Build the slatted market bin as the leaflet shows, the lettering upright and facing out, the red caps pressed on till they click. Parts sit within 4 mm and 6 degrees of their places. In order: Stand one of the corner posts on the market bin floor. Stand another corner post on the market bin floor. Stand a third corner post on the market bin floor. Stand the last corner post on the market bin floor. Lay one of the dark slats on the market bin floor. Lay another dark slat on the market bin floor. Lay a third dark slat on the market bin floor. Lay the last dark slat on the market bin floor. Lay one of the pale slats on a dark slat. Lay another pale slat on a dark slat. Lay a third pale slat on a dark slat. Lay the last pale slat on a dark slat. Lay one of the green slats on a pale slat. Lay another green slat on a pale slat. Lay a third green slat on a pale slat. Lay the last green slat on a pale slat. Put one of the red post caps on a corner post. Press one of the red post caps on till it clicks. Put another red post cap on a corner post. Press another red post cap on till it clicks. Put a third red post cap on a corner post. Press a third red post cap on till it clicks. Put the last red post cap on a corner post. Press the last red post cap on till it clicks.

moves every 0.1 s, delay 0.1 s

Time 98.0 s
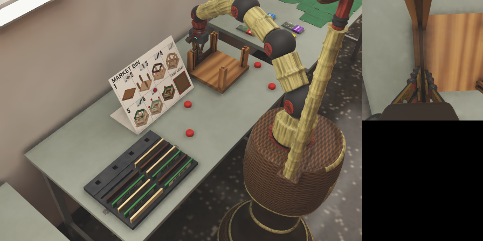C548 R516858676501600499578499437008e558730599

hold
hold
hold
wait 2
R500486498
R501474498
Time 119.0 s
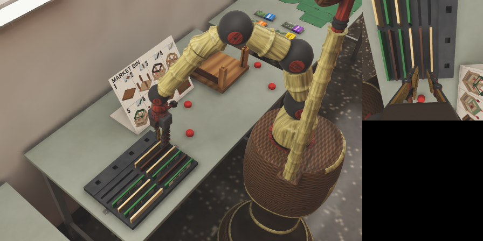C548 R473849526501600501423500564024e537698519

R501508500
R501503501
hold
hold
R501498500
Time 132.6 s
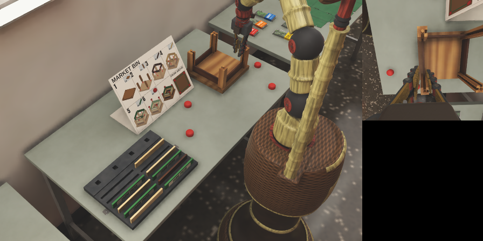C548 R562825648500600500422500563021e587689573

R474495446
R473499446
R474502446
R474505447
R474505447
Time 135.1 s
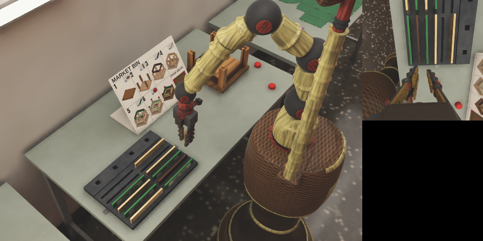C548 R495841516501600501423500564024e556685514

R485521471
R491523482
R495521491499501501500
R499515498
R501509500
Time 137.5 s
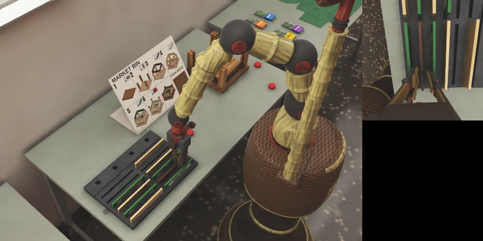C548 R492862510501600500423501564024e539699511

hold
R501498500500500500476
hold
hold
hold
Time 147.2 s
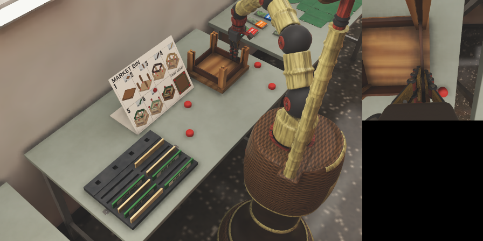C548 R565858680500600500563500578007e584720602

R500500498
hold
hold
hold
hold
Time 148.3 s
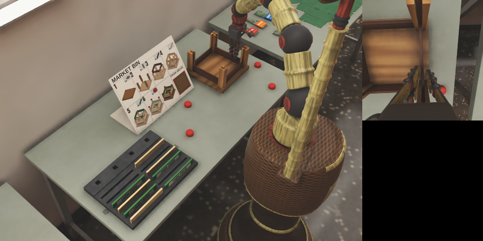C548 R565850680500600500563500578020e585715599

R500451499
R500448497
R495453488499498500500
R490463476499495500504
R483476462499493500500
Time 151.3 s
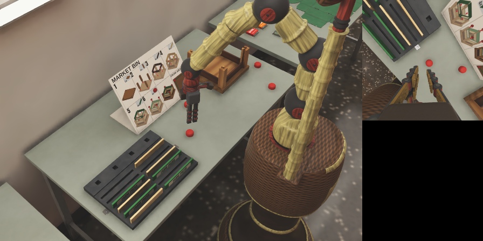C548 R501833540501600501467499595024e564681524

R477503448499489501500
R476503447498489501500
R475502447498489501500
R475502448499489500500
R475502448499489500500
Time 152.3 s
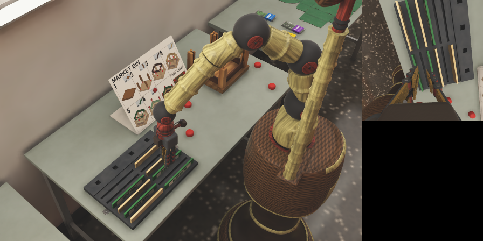C548 R476838486500600501434499575024e546689501

R478509452499490500500
R480512457499491501500
R483517464499493501500
R487520471498494501500
R492521482
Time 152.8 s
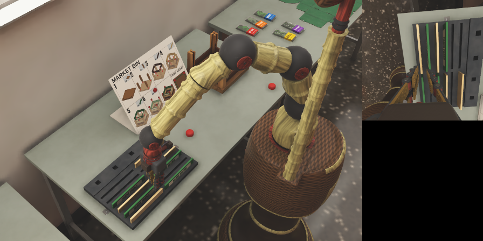C548 R468845468501600501424500566024e536699489

R496519492499498501500
R499514498
R500509500
hold
hold
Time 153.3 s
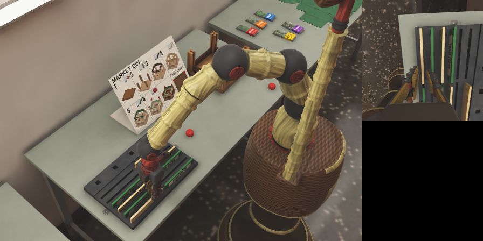C548 R466853466500600500423500564024e533704487

hold
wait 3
R502498501
R502498502
hold
hold
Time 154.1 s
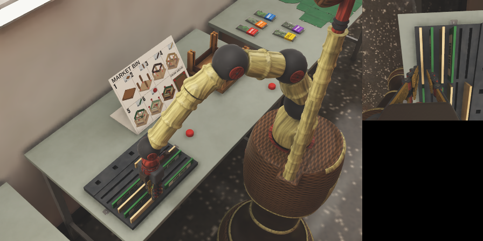C548 R466853466500600500423500564024e533704488

hold
R502505501
R502512501500500499500
R502517501
R501516500
R502514500
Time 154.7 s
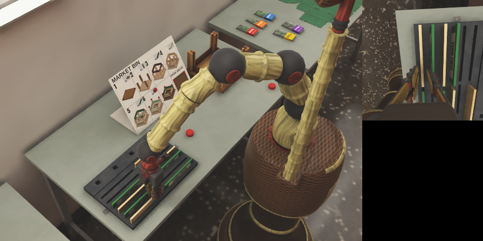C548 R466860466501600500423501564024e530708487

R502510500
R502505500
hold
hold
R501498501500500500476
hold
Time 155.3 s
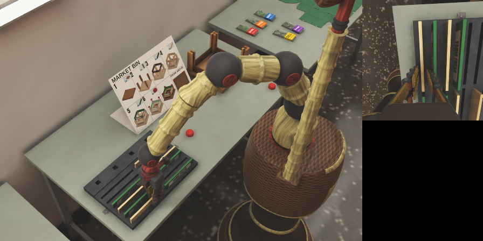C548 R467862466501600500423501564024e528710486

hold
hold
hold
hold
hold
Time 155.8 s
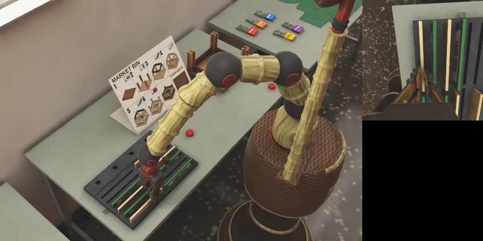C548 R467862466501600500423501564008e528710486

hold
hold
hold
R501496500
R501487500
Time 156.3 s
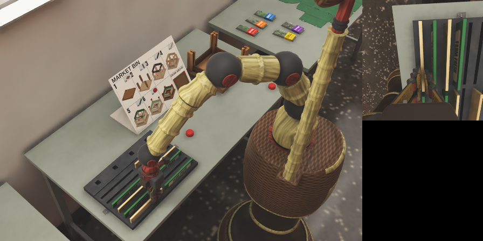C548 R467862466501600500423501564007e528710486

R502476500
R502468501
R503466503
R507465512500500500500
R513464523
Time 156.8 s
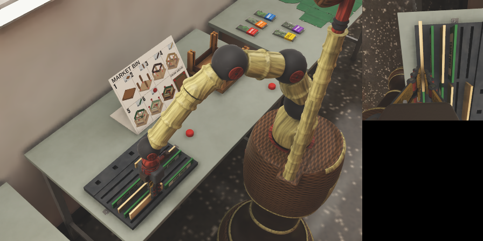C548 R467850467500600500423500564007e535701489

R520468536
R525474545
R527481550
R527485552
R528488552502500499500
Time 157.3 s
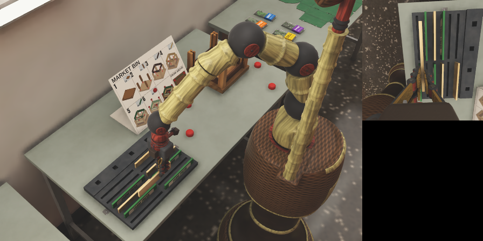C548 R477837487500600499423501564007e548688502

R529490552
R529491552
R528491553
R528490553
R529490553
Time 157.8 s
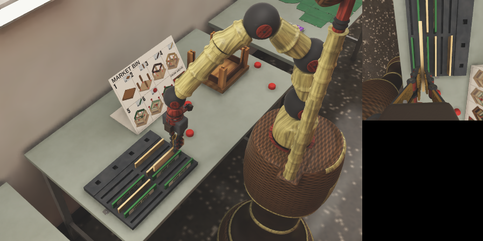C548 R491832514500600500423500564007e560681514

R529491553
R529491553502499499500
R528490553
R528490552
R529491553
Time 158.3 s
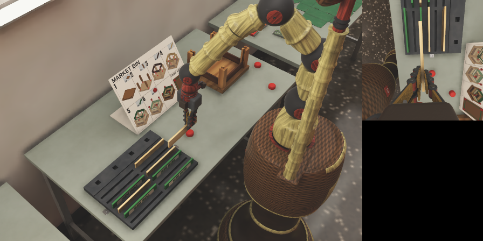C548 R505828540500600500423500564007e570677523

R529491553
R529490553
R528490553502500499500
R528490553
R528490553
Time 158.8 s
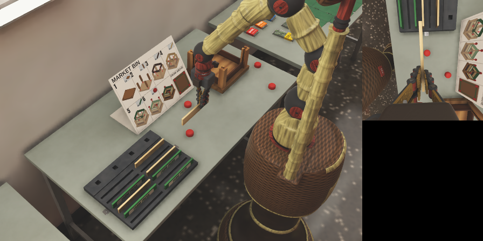C548 R520823569501600501423500564007e578675530

R529491553
R529491554
R529491554502500498500
R529490553
R528490553
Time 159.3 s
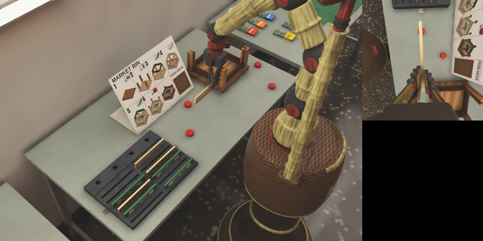C548 R534819596502600501423500563007e582676539

R528490552
R528490553
R528491553
R528491553
R528491552
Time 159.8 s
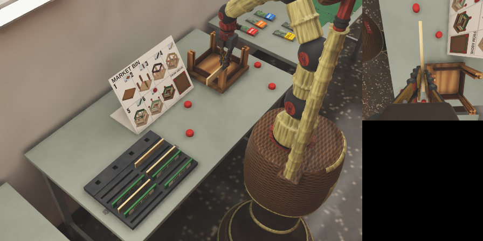C548 R548815623502600501423500564007e585678551

R528491552
R528493551502499499500
R527496550
R526500547
R523507541
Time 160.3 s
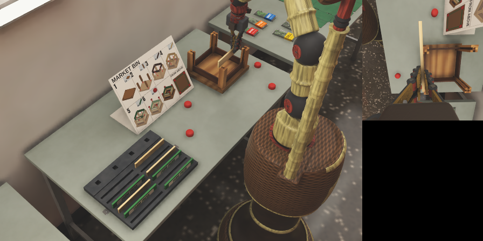C548 R561812649502600502422500563007e588683565

R518512534
R511516522
R506517511
R502515502
R501509499
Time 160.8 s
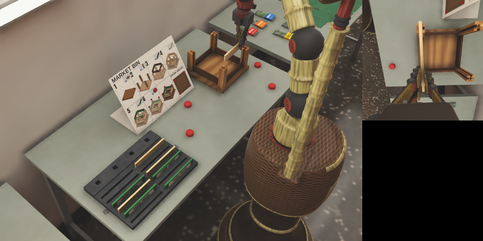C548 R567820659502600502422500563007e588689575

R500503499
hold
hold
hold
hold
hold
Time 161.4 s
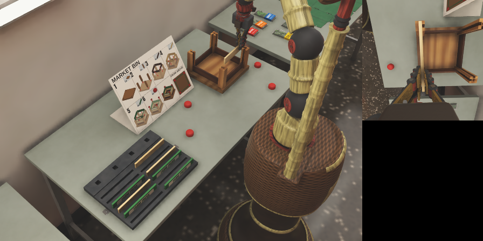C548 R567822659502600503422500563007e588690576

R500498497
hold
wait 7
R502500499
R503502500
R503504500
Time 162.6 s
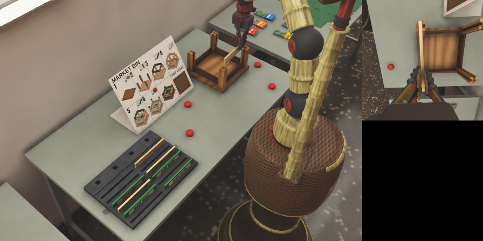C548 R567823659502600503422500563007e588690576

R501505499
R500505498
R500504498
R501504499
R501504499
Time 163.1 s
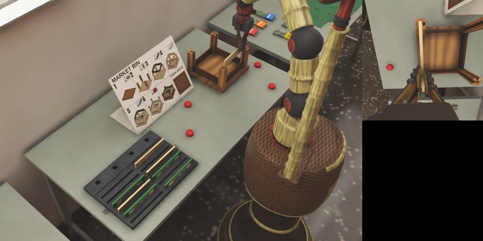C548 R567826660502600503422500563007e588692577

R500503498
R499502497
R500503497
R500503498
R501504499
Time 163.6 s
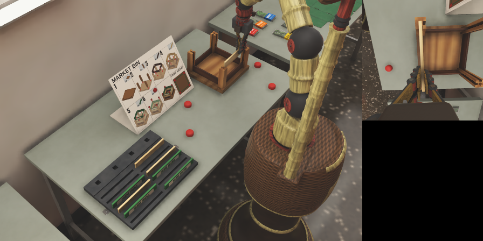C548 R567829659502600503422500563007e588693578

R500503499
hold
R500499499
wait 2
R501507499498500501500
R502517500497500502500
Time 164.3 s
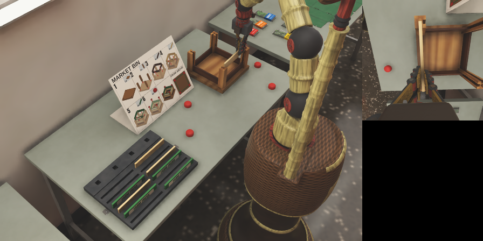C548 R567830659502600503422500563007e587694580

R502527500497500502500
R501530500
R500528498
R500523497
R500515497
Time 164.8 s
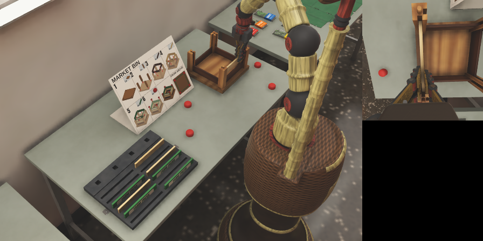C548 R568846660500600499422501563007e586702587

R500509498501500500513
R500502499
hold
R501500499500500500500
hold
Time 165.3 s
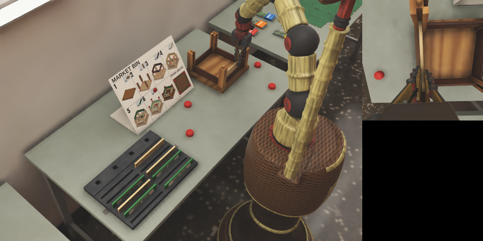C548 R568849659500600500422501563019e586704588

hold
hold
hold
R500486498
R500474498
R500462499
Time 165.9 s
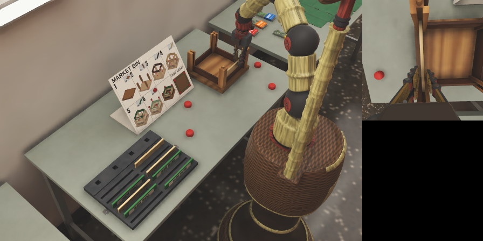C548 R567844660500600500422500563020e587701586

R500459497
R495459491
R489465481499500500504
R480475467
R473484457500500500500
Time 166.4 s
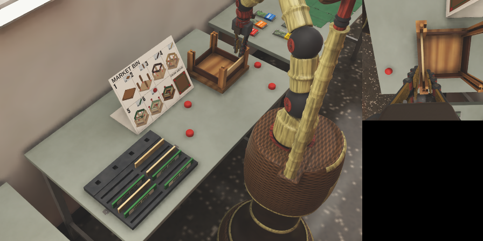C548 R564827655500600500422500563020e587690575

R469493450
R469498450
R469502450
R469503451
R469504450499501501500
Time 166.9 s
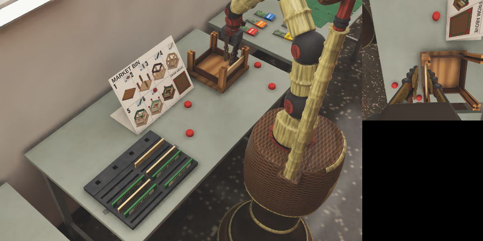C548 R549826630501600501422500563024e581684560

R469505450
R469505450
R469505450
R469505449
R468505450
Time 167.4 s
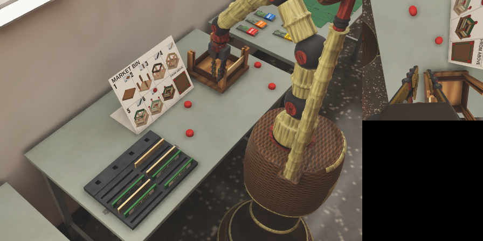C548 R531829602501600501423500564024e576681548

R469505450
R469505450
R469505451
R469505451
R469505451
